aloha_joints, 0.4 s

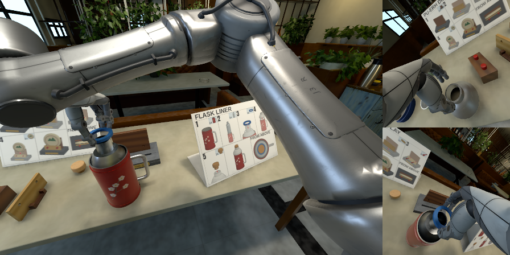R joints 121 24 -80 107 88 -96 122, 523 149 287, 0 0 -100, 96 -27 0, 58, tips 13 14 134, 26 88 135, 7 89 135, -11 47 60. L joints 96 115 -116 104 91 -34 18, 504 692 110, 0 0 -100, -99 -16 0, 64, tips 12 -11 134, 26 -91 136, 7 -91 135, -11 -44 71. Torso joints 622. Base. Camera 140 -19 521, 81 -21 -55, -25 -97 0
[1.684, 1.999, -2.017, 1.812, 1.591, -0.599, 0.313, 0.62, 0.012, -0.011, 0.134, 0.026, -0.091, 0.136, 0.007, -0.091, 0.135, -0.011, -0.044, 0.071, 2.117, 0.419, -1.388, 1.865, 1.536, -1.682, 2.136, 0.56, 0.013, 0.014, 0.134, 0.026, 0.088, 0.135, 0.007, 0.089, 0.135, -0.011, 0.047, 0.060, 0.622, 0.000, 0.000, 0.000]

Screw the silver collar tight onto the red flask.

[1.624, 1.968, -2.058, 1.816, 1.538, -0.496, 0.370, 0.59, 0.012, -0.013, 0.134, 0.025, -0.089, 0.136, 0.007, -0.089, 0.135, -0.011, -0.044, 0.072, 2.093, 0.409, -1.407, 1.892, 1.509, -1.670, 2.168, 0.42, 0.012, 0.035, 0.131, 0.025, 0.079, 0.135, 0.007, 0.077, 0.133, -0.011, 0.047, 0.060, 0.622, 0.000, 0.000, 0.000]
